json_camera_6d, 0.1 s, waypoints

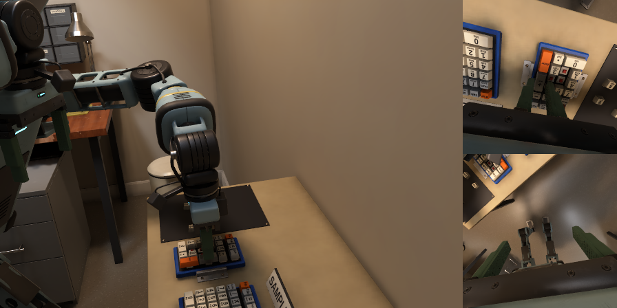R -306 6 694, 6 91 40, -21 40 -89, 110. L -47 186 833, 7 92 39, -19 -38 91, 21. Base. Camera 546, -6 -91 -40
{"right": {"position": [-0.306, 0.006, 0.694], "rotation": [0.975, 0.028, -0.219, -0.212, 0.404, -0.890], "gripper": 0.110}, "left": {"position": [-0.047, 0.186, 0.833], "rotation": [-0.980, 0.135, -0.145, -0.186, -0.375, 0.908], "gripper": 0.021}, "base": [0.000, 0.000, 0.000]}

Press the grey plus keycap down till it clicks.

{"right": {"position": [-0.306, 0.006, 0.694], "rotation": [0.975, 0.027, -0.219, -0.212, 0.404, -0.890], "gripper": 0.110}, "left": {"position": [-0.047, 0.186, 0.834], "rotation": [-0.981, 0.130, -0.147, -0.186, -0.374, 0.909], "gripper": 0.005}, "base": [0.000, 0.000, 0.000]}
